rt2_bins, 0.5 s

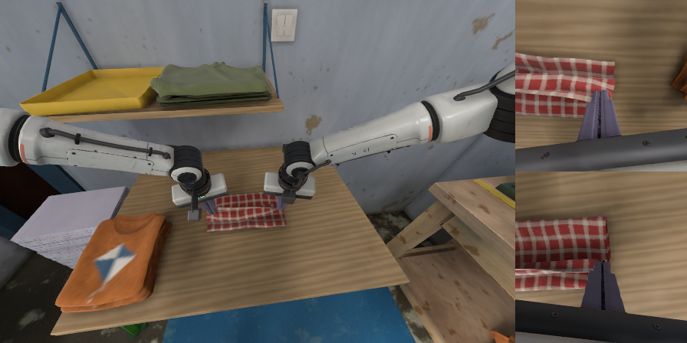R 487 -119 903, 25 1 -97, -20 -98 -6, 2. L 493 109 903, 25 0 -97, -22 97 -5, 1. Base. Head -6 43. Camera 152 -8 1379, 73 -7 -68, -10 -100 0

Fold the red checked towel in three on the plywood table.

0 153 130 146 156 98 71 255 152 128 146 99 98 183 255 128 128 128 128 128
